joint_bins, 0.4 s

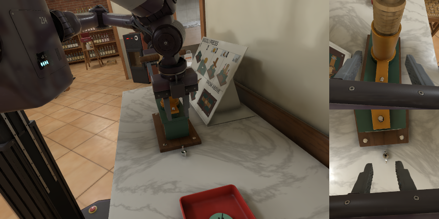R joints 113 29 -117 104 -63 18 68, 468 -80 144, -1 14 -99, 99 13 0, 38. L joints 105 76 -113 120 -36 29 62, 443 134 197, 10 -79 -61, -99 -12 -1, 74. Torso joints 711. Base. Camera 452 -558 400, -3 90 -44, 99 -3 -15

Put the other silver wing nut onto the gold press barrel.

96 159 121 124 167 121 97 54 138 136 127 116 60 112 90 52 128 128 128 128
